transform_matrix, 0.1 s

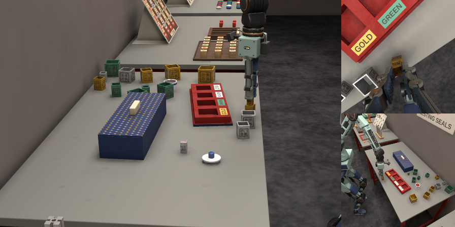R 430 -150 84, 1 0 -100, 0 -100 0, 17. Base. Camera -103 1356 614, 45 -82 -35, -88 -47 -3
matrix: 1.000 -0.003 0.011 0.430 -0.003 -1.000 0.000 -0.150 0.011 0.000 -1.000 0.084; gripper: 0.017
base: 0.000 0.000 0.000

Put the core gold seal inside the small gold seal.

matrix: 1.000 -0.004 0.011 0.431 -0.004 -1.000 0.001 -0.149 0.011 -0.001 -1.000 0.079; gripper: 0.000
